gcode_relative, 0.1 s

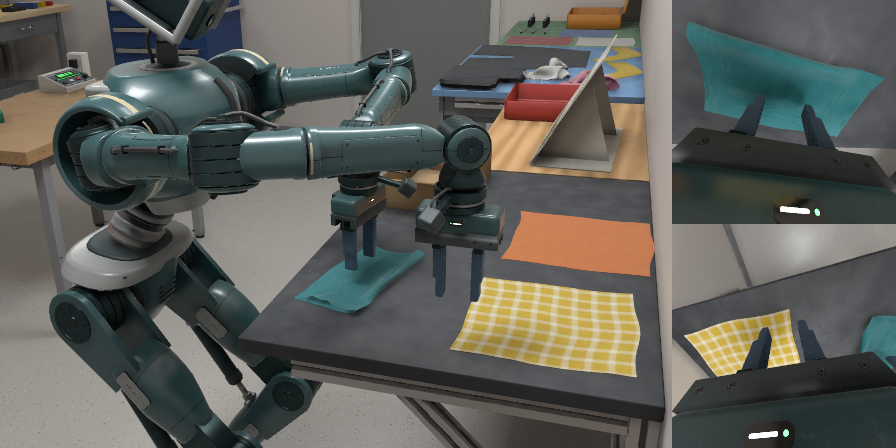R 598 -204 882, 0 0 -100, -100 -1 0, 38. L 385 -14 821, 0 0 -100, -17 -99 0, 52. Base. Camera 800 -1125 1358, -35 86 -37, 93 37 -4

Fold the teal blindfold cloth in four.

T2 G91 G1 X-1.0 Y0.4 Z-6.6
